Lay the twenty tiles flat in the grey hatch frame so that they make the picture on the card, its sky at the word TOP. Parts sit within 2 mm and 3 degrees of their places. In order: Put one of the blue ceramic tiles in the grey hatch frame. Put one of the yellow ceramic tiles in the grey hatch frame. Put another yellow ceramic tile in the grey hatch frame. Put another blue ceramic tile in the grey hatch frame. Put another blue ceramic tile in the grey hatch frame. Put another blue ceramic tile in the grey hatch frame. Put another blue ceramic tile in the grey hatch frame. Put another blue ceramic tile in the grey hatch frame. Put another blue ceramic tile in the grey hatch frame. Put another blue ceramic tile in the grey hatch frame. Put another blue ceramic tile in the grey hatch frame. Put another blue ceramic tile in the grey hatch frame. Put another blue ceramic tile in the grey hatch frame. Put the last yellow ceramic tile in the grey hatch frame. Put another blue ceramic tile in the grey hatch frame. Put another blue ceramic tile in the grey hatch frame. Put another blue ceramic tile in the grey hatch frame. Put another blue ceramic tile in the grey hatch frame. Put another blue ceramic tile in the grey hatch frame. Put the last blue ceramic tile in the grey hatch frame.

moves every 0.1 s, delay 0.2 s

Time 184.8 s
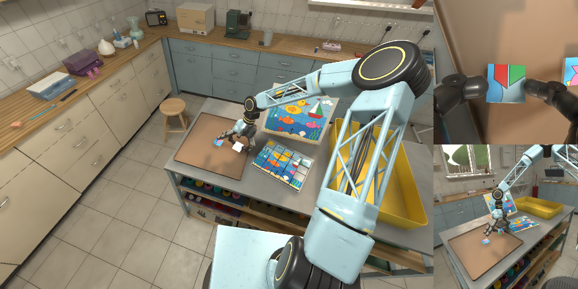C551 R533697404478597488423490563041t500467658i530616665m500532661r470616665e600556345

R563499476500533500500e521475460
R563500476500533500500
R564500476500533500500
R563500477500533500500
R562500476500533499500
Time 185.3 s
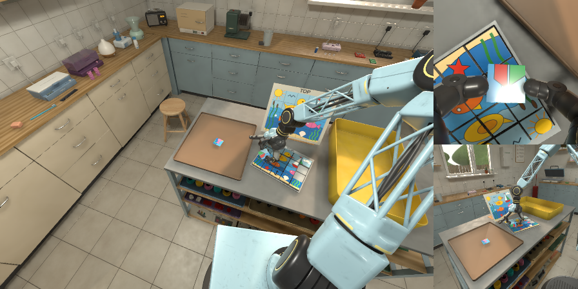C551 R568697391474597504476490596041t500467658i530616665m500532661r470616665e612541323

R563500476500533499500
R561500477500533499500
R556502479500530500500
R548504482500525499500
R536509486500519499500
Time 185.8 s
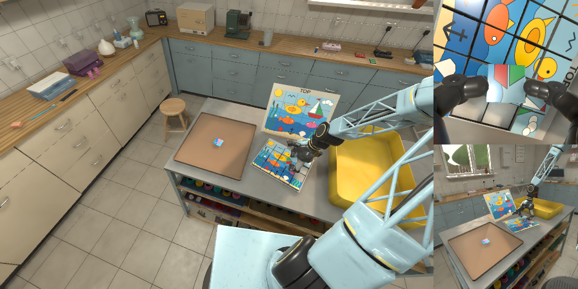C551 R601697379481597519537489592041t500467658i530616665m500532661r470616665e617533306

R523512491500512499500
R511512496500506499500
R503509499
hold
hold
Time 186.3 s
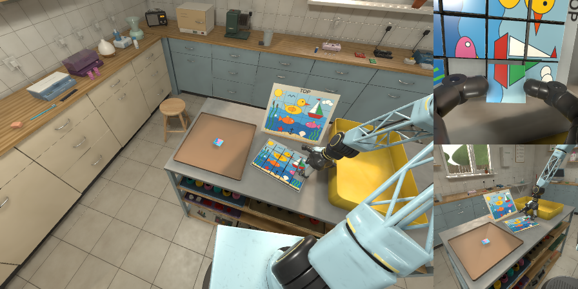C551 R616702373487596523560489579041t500467658i530616665m500532661r470616665e620533302

hold
hold
hold
R500500501
hold
hold
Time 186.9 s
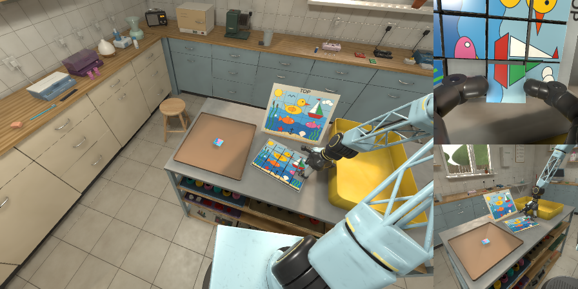C551 R616703373488597523559489580041t500467658i530616665m500532661r470616665e620534303

R499499500
hold
R500500500500500501500
R501500500500501503500
R501500500500501505500
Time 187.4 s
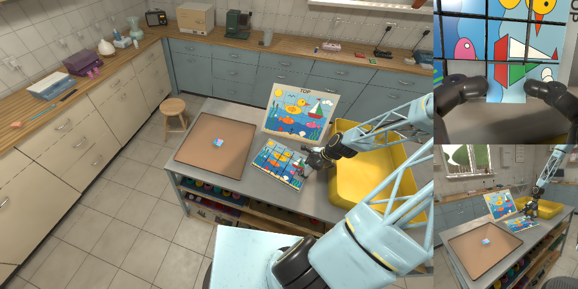C551 R615703373488597523559489580041t500467658i530616665m500532661r470616665e620534303

R501502499500501504500
R500504500
R499504501
R499504500
R499505499
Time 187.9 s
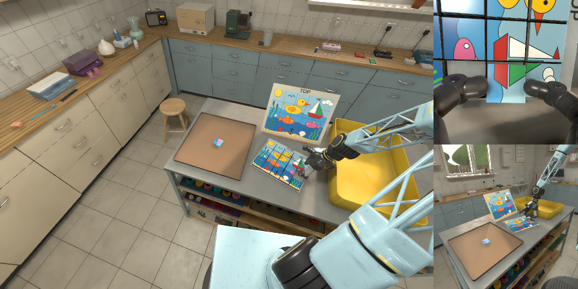C551 R616704373483596523561492579041t500467658i530616665m500532661r470616665e626536301

R498505500t500501500i500503498r500503498
Ri500501499m500499500r500501499
R500501500t500499500i500499500m500501500r500499500
R500501499i500499501r500499501
Rt500498500i500499501m500502500r500499501
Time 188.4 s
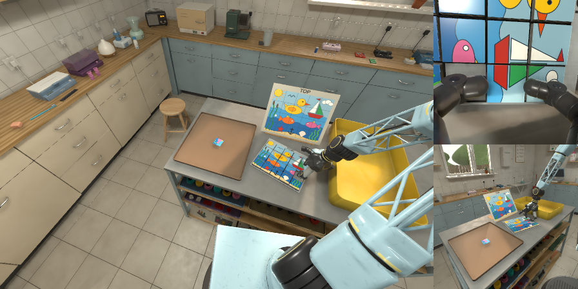C551 R615706373483596523561492579041t500467658i530617664m500532661r470617664e626538302

Rt500496501i500505497m500504501r500505496
Ri500506495m500503501r500506495
Ri500507494r500507494
Rm500501500
R500499500
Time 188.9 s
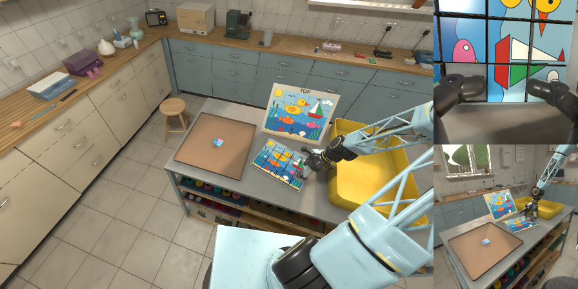C551 R615706373483596523561492579048t500464659i530620661m500535661r470621661e626538302

R500494500
R498488501r500501499
R490483504i500501499
R480481508500499500500r500501499
R466485514
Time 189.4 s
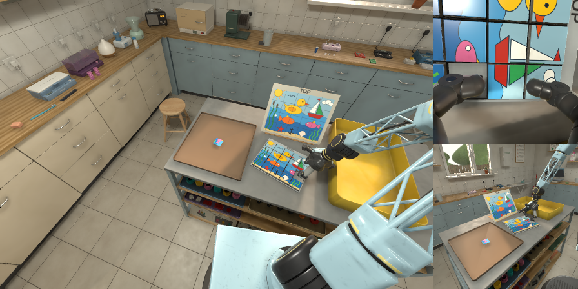C551 R614703374483596523561492579049t500463659i530624658m500535661r470624658e625536301

R456490519499499500500e475493518
R450496522499498500500i500502498
R448499523499498500500
R447499523499498500500
R447499523e471501526
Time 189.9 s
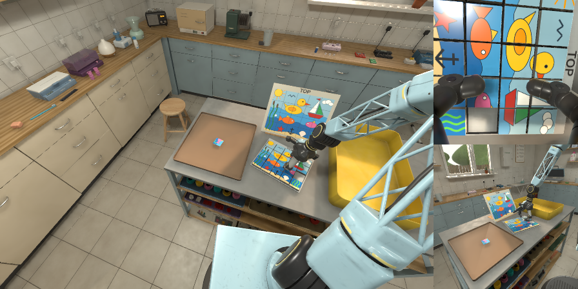C551 R593697383482596522559493580049t500463659i530623659m500535661r470624657e613531308

R447500522500499500500i500503497e477504524
R446500522500498500500
R445500523499498500500
R444500524499498500500
R445500523
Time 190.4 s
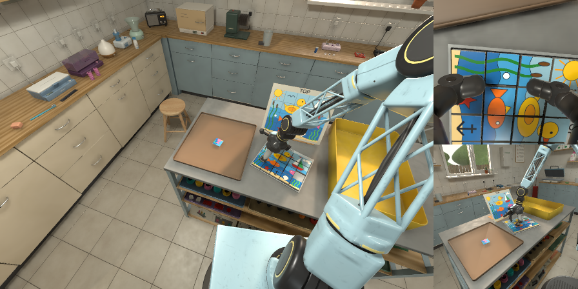C551 R564697395482596520557494582049t500463659i530622659m500535661r470624657e596532322

R444499524500498500500
R440499525500498500500
R440500526500498500500
R440500525499498500500e462511519
R443500524499498500500e464512518
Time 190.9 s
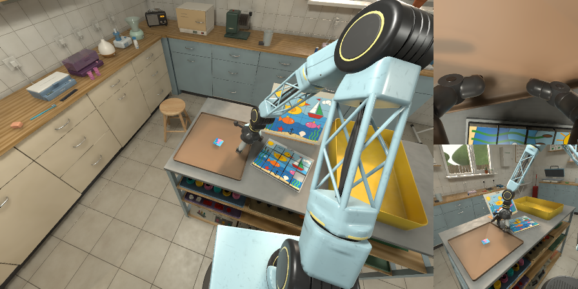C551 R533697409481597518554495584049t500463659i530622659m500535661r470624657e575534335

R447500522500498500500e466512516
R457504518e472513514
R468507514e478513512
R481511508500499500500
R490511504
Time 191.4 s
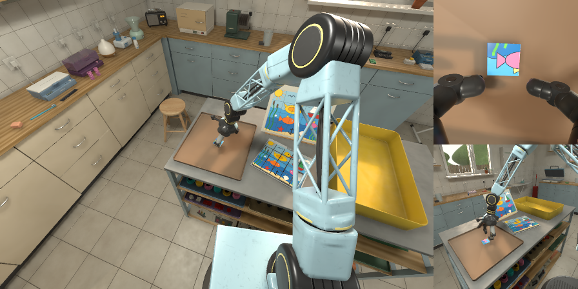C551 R506698421481597515552496586049t500463659i530622659m500535661r470624657e556541345

R496508502
hold
hold
R501499499
hold
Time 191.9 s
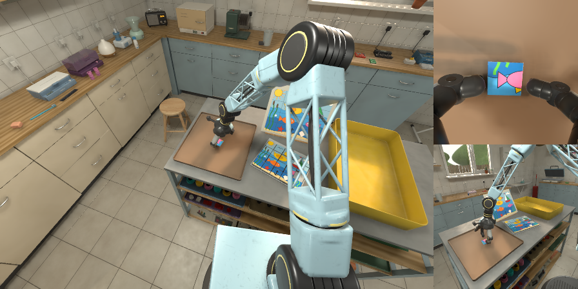C551 R502702423481597515551496586049t500463659i530622659m500535661r470624657e552545349

hold
hold
R501500499
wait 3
R499505501500501500500
R498511502
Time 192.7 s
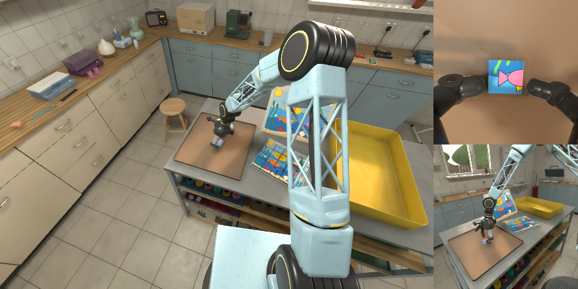C551 R502702423481597515551496586049t500463659i530622659m500535661r470624657e552545349

R498512501
R500508500t500501499i500502498m500498499
R501504499t500504499m500495499
R500502500t500504499m500495499
Ri500503497
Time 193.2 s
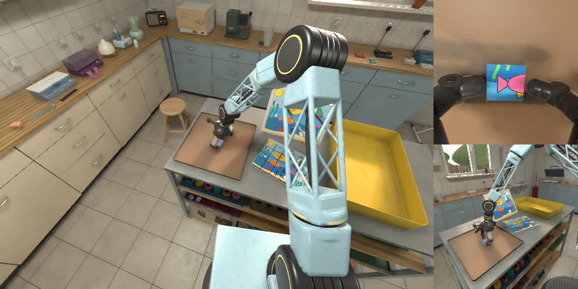C551 R502706423481597515552496586049t500463659i530622659m500535661r470624657e551548351

Rm500496500
Rt500502500m500499500
Rt500503499i500502498m500498499r500497502
Ri500501499r500495504
Ri500500499r500494505
R500499499i500500499r500495504
R500494499
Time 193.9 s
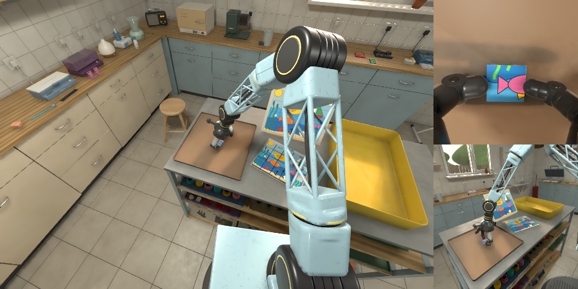C551 R502707423481597516552496586041t500467658i530619662m500531660r470621660e550548351

R501488499
R508482496501498500500
R516479492501494500500i500505496r500499501
R530482485500489500500e527484485
R542489477500484500500e529484483
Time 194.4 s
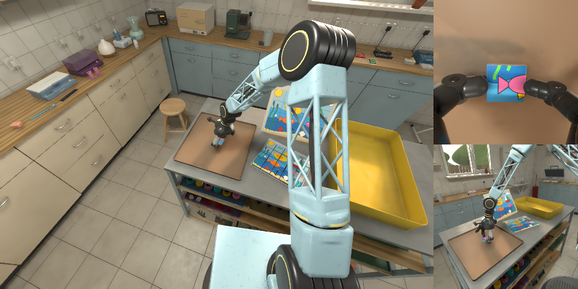C551 R504701422481597516550495587041t500467658i530615665m500532660r470617663e552545348

R549495473500481500500e532486483
R552498471500479500500e534489484
R554500471500479500500e533491485
R553500471500480500500e530491485
R552500471500480500500e526492485
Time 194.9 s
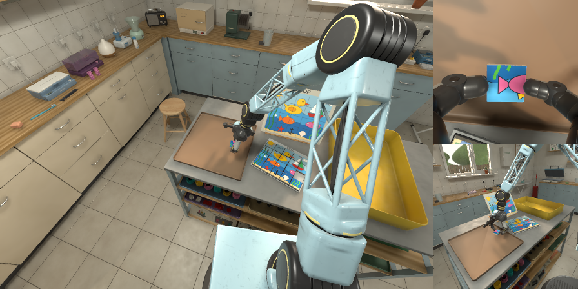C551 R527697408477597511519494598041t500467658i530617664m500532660r470616664e567536339

R552500472500480500500e529495485
R551500473500480500500e536497484
R553500472500480500500e540499482
R554500470500479500500e540500480
R556500469500478500500
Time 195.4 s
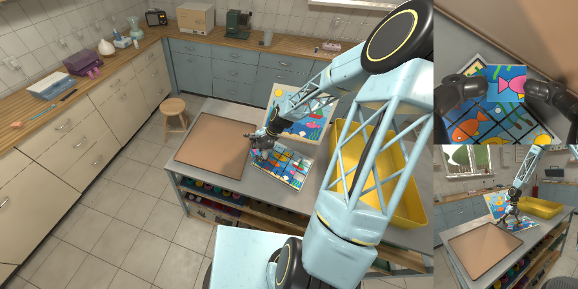C551 R555697392475597503481492598041t500467658i530617663m500532660r470616664e585533330

R558500468500477500500
R560500468500477500500
R560500467500477500500
R556501469500478500500
R550503473500481500500
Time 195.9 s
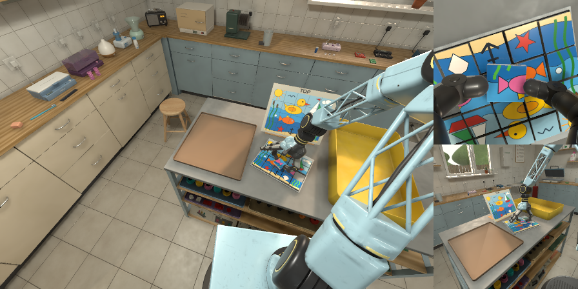C551 R586697375475597494442490581041t500467658i530617663m500532660r470616664e606533317

R539508479499485500500
R527512486499489500500
R514513493
R505510497500498499500
R500505499
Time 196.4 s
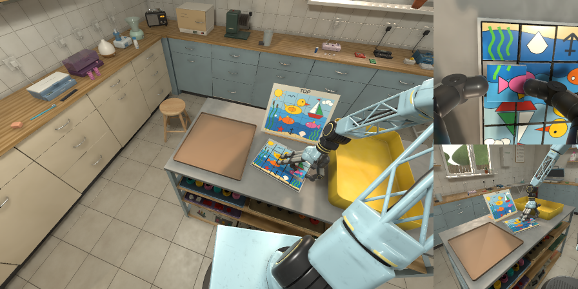C551 R607701362477596487421489561041t500467658i530617663m500532660r470616664e620536308

hold
R500500501
hold
R500500500
hold
R500501500
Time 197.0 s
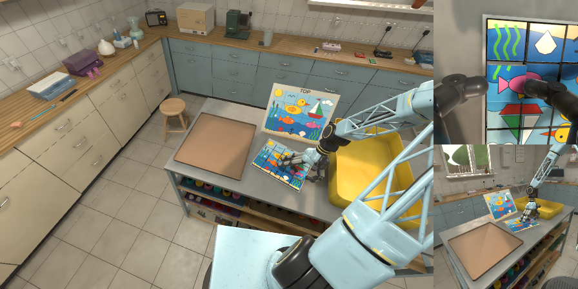C551 R608703362478597487421490560041t500467658i530617663m500532660r470616664e621538310

R500505500500501500500
R500508500
R500507499
R500505498t500501500i500501499m500498499
Rm500499500
R500501499t500499500i500501500m500501500
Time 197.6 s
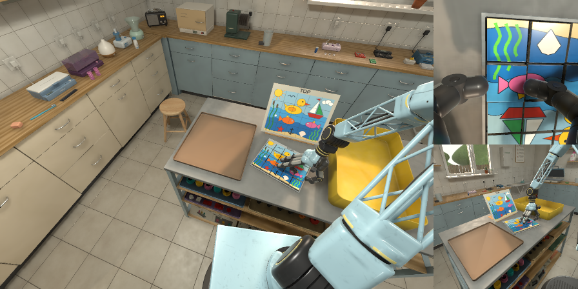C551 R608705362477596487421490561041t500467658i530617663m500532660r470616664e622540311

hold
Rt500498500m500501500
R500500500t500496500i500503498m500503500r500502498
Rt500496501i500505496m500503501r500505496
Ri500506495r500507495
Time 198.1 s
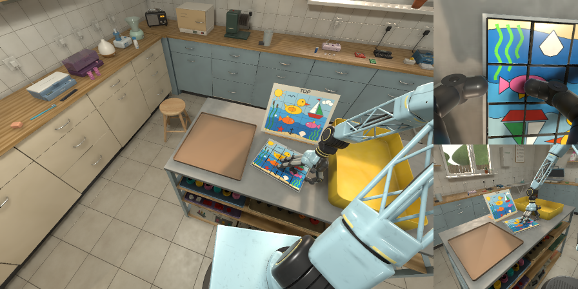C551 R608706362477597487421490561043t500467658i530617664m500533661r470616664e622540311

Rm500501500r500506495
R500498500i500503497r500504497
R500493500i500502498r500502498
R499487500t500497504m500502504
R497480501t500494509m500506509
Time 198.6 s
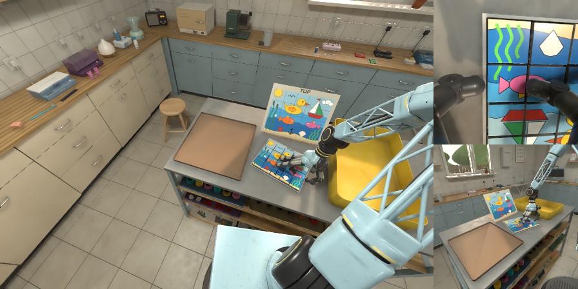C551 R608706362477597487421490561049t500463659i530623658m500535661r470623658e622540311

R492472503t500491513m500505512
R481462506499500499500t500489513m500507511
R469455509498500498500t500489509m500511509
R459452512498500498500t500489504m500513505
R456454513498500499500t500490501m500513502
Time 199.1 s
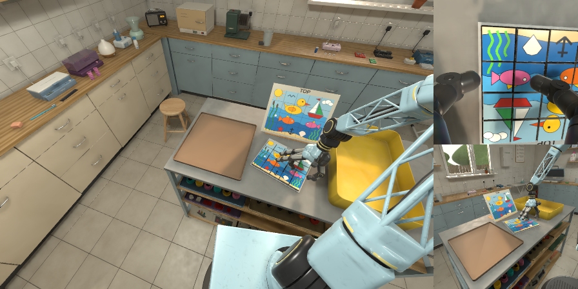C551 R604693363478597487421491561066t500453672i530624657m500543673r470624657e614531306

R460458512498500499500t500489499m500511500
R468465511498500499500t500489499m500511500
R478475508t500489499m500511500
R488485504499500500500t500488500m500512500
R495493501t500488500m500512500
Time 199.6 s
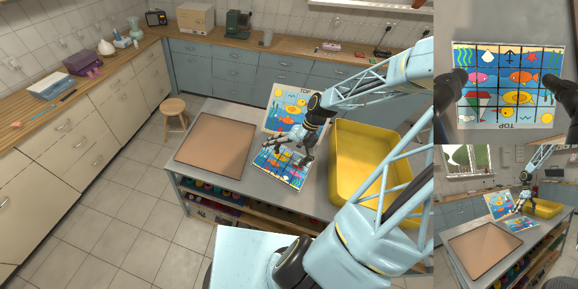C551 R584670369482597484421495561101t500437676i530624657m500561678r470624657e595518301

Rt500488500m500512500
Rt500489500m500511500
Rt500491501m500511500
Rt500489501m500511500
Rt500493501
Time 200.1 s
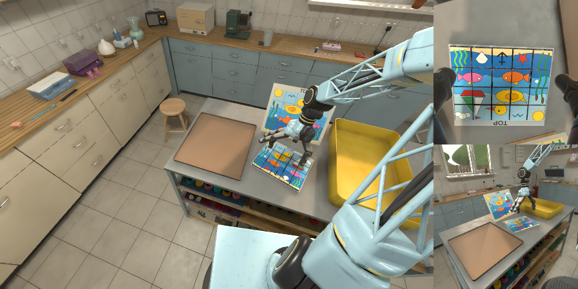C551 R580666370482597483421496561136t500420676i530624657m500579678r470624657e592517300

Rt500494500
Rt500497499
hold
hold
hold
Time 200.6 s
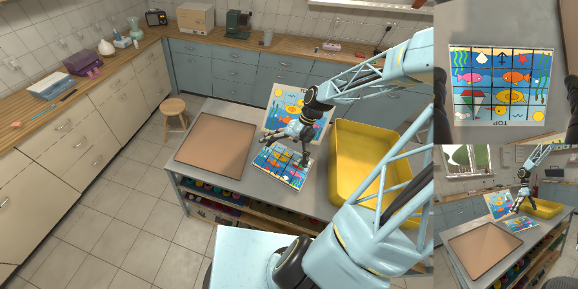C551 R580666370482597483421496561152t500409677i530624657m500591678r470624657e592517300

hold
Rt500499500
hold
hold
hold
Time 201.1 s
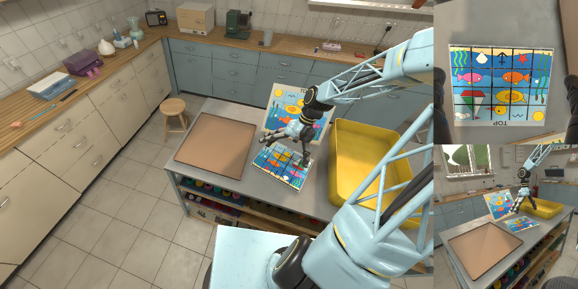C551 R580666370482597483421496561152t500408676i530624657m500591678r470624657e593517300

hold
hold
hold
hold
hold
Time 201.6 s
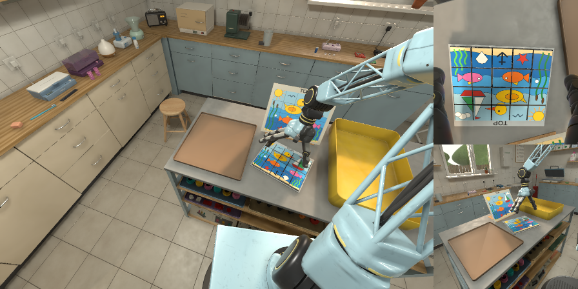C551 R580666370482597483421496561152t500407676i530624657m500591678r470624657e592517300

done
